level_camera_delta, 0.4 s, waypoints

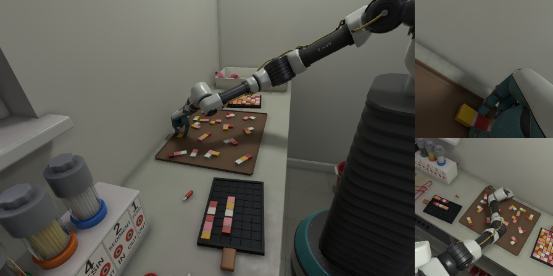R -152 505 861, -3 100 2, -92 -3 40, 9, tips 15 29 124, 15 61 125, 7 43 73, -10 40 65, -21 39 58. Base. Camera 526, -4 53 85, 100 7 0

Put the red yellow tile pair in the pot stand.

R500489500500500500491t501512497i502489497m500500496r500500496l501501496 B500500500
